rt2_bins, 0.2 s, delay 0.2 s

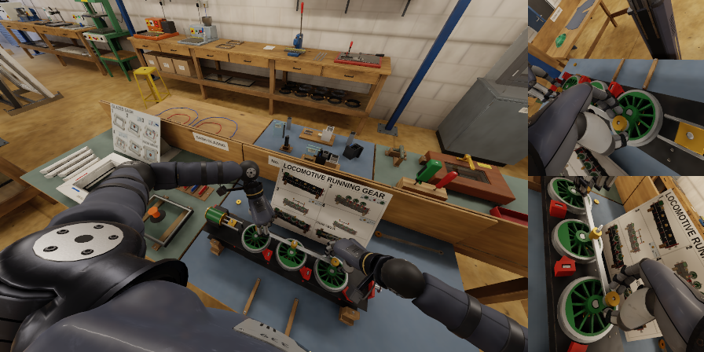R 384 -94 158, 0 -1 -100, 62 79 -1, 31, tips 14 24 125, 24 71 125, 6 70 126, -10 41 65, -22 40 58. L 377 187 159, 0 1 -100, 61 79 1, 30, tips 15 -24 124, 23 -69 125, 6 -70 125, -10 -40 65, -22 -40 58. Base. Camera 120 35 771, 60 30 -74, 45 -89 0

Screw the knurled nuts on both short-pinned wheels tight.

0 128 128 128 127 128 182 173 128 128 128 128 128 129 128 128 128 128 128 128 128 128 129 128 128 128 128 128 182 175 128 128 128 128 128 128 128 128 128 128 128 128 128 129 129 128 128 128
